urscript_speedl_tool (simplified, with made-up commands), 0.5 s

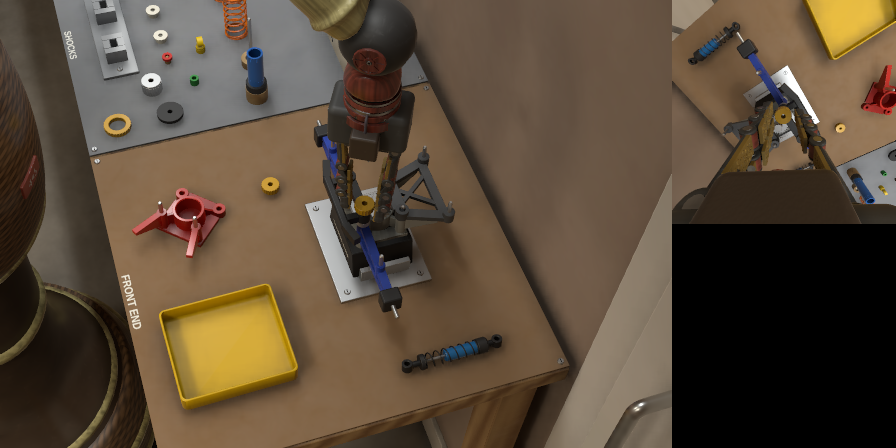R 60 1038 778, 0 100 0, -98 0 20, 31. Camera 1191, 2 82 58, 100 -2 0

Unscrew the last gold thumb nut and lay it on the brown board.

speedl(in_tool([0.000, 0.000, 0.000, 0.00, 0.00, 1.04]), a=5)
rq_move(226)
